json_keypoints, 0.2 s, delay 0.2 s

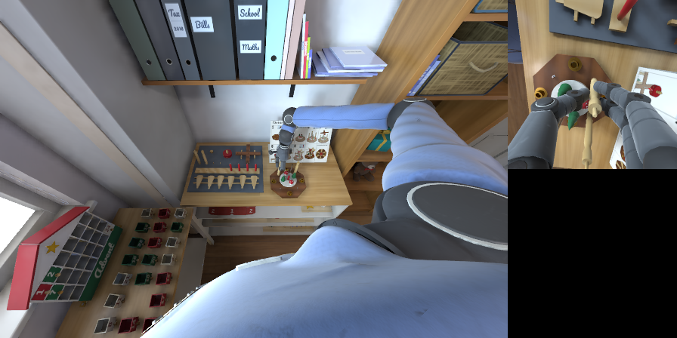R 665 -449 121, -1 1 -100, 95 -32 -1, 4, tips 0 -15 177, 15 11 178, -15 13 178. Base. Head -23 53. Camera 125 -39 978, 55 -23 -80, -39 -92 0
{"arm": {"points": [666.0, -449.3, 241.4, 653.4, -444.8, 121.5, 676.0, -452.4, 121.2], "thumb": [0.0, -14.5, 176.5], "index": [15.2, 10.8, 177.5], "middle": [-15.2, 13.0, 178.0]}, "base": [0.0, 0.0, 0.000], "head": [-0.403, 0.926]}

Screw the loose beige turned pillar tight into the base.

{"arm": {"points": [665.9, -448.4, 241.5, 654.2, -439.6, 121.6, 676.3, -455.5, 121.4], "thumb": [0.0, -16.5, 176.6], "index": [15.2, 13.2, 177.6], "middle": [-15.2, 15.4, 178.0]}, "head": [-0.401, 0.925]}
